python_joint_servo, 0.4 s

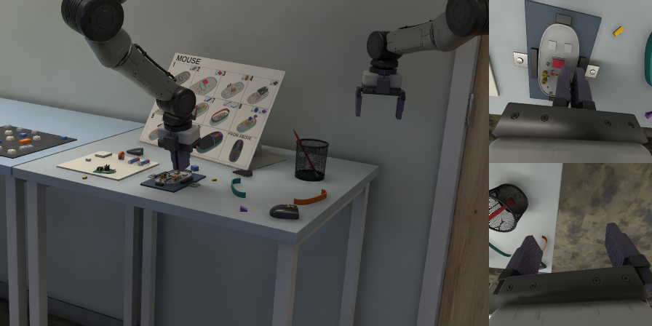R joints -57 7 2 133 5 -76 29, 55 -265 197, 0 0 -100, -43 -90 1, 94. L joints -10 45 -61 100 7 -44 19, 155 232 52, 16 -16 -97, -73 -68 -1, 6. Torso joints 702. Base. Camera -1479 734 542, 89 -37 -27, -36 -93 6
right.servo_j([-0.988, 0.117, 0.032, 2.316, 0.089, -1.330, 0.508])
right.gripper.move(0.094)
left.servo_j([-0.174, 0.790, -1.071, 1.752, 0.128, -0.761, 0.330])
left.gripper.move(0.006)
torso.move(0.702)
base.move(0.000, 0.000, 0.000)

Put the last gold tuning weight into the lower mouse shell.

left.servo_j([-0.163, 0.783, -1.079, 1.732, 0.142, -0.754, 0.317])
left.gripper.move(0.000)
